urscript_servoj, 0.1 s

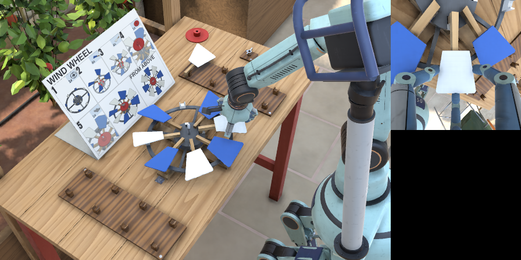R joints -23 -5 129 -35 45 124, 339 51 88, 22 -27 -94, 19 -93 31, 69, tips 0 -43 147, 38 21 147, -37 21 147. Torso joints 172. Base. Camera -113 916 1157, 37 -54 -75, -84 -55 -2
servoj([-0.3940, -0.0937, 2.2600, -0.6024, 0.7837, 2.1564])
rq_move(131)
set_thumb([0.000, -0.043, 0.147])
set_index([0.038, 0.021, 0.147])
set_middle([-0.037, 0.021, 0.147])
set_torso([0.172])
set_base([0.000, 0.000, 0.0000])

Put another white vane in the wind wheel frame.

servoj([-0.3931, -0.0884, 2.2641, -0.6076, 0.7756, 2.1635])
rq_move(157)
set_thumb([0.000, -0.039, 0.146])
set_index([0.032, 0.018, 0.146])
set_middle([-0.032, 0.019, 0.146])
